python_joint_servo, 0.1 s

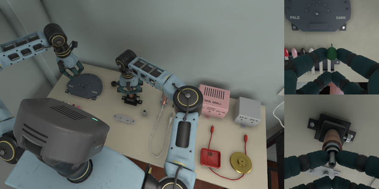R joints 97 3 -99 71 -81 84 -41, 491 46 109, 1 1 -100, 31 -95 0, 6, tips 19 -10 108, 19 12 107, -19 7 108, -19 -7 108. L joints 135 62 -124 108 -69 91 -49, 437 291 216, 1 0 -100, 0 -100 0, 8, tips 18 12 130, 19 -12 131, -19 -6 130, -19 6 130. Torso joints 618. Base. Camera -12 -194 901, 53 19 -83, 31 -95 -2
right.servo_j([1.694, 0.060, -1.727, 1.245, -1.412, 1.460, -0.717])
right.gripper.move(0.006)
right.move_thumb(0.019, -0.010, 0.108)
right.move_index(0.019, 0.012, 0.107)
right.move_middle(-0.019, 0.007, 0.108)
right.move_ring(-0.019, -0.007, 0.108)
left.servo_j([2.364, 1.076, -2.164, 1.891, -1.208, 1.583, -0.861])
left.gripper.move(0.008)
left.move_thumb(0.018, 0.012, 0.130)
left.move_index(0.019, -0.012, 0.131)
left.move_middle(-0.019, -0.006, 0.130)
left.move_ring(-0.019, 0.006, 0.130)
torso.move(0.618)
base.move(0.000, 0.000, 0.000)

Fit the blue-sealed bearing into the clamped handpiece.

right.servo_j([1.685, 0.047, -1.739, 1.229, -1.406, 1.458, -0.602])
right.gripper.move(0.000)
right.move_thumb(0.019, -0.008, 0.107)
right.move_index(0.019, 0.008, 0.108)
right.move_middle(-0.019, 0.005, 0.107)
right.move_ring(-0.019, -0.005, 0.107)
left.servo_j([2.362, 1.073, -2.164, 1.886, -1.207, 1.583, -0.864])
left.gripper.move(0.000)
left.move_thumb(0.018, 0.004, 0.127)
left.move_index(0.020, 0.002, 0.125)
left.move_middle(-0.019, 0.006, 0.124)
left.move_ring(-0.019, -0.006, 0.124)
